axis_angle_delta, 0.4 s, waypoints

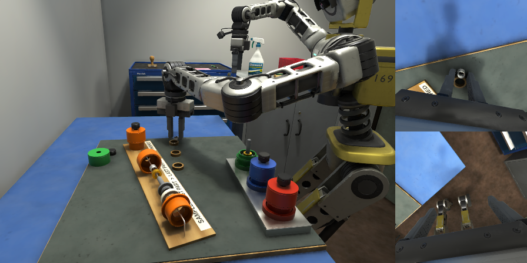R 391 -157 1045, 0 0 -100, 0 -100 0, 110. L 520 207 857, 0 0 -100, -100 0 0, 25. Base. Camera 218 941 1170, 28 -89 -35, -95 -30 3

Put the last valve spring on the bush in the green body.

right position: 0.0 0.0 0.1
left position: 0.0 0.0 -0.7; rotation: 0.48 -0.54 0.70 0.4; gripper: 2.1
base: 0.0 0.0 0.0
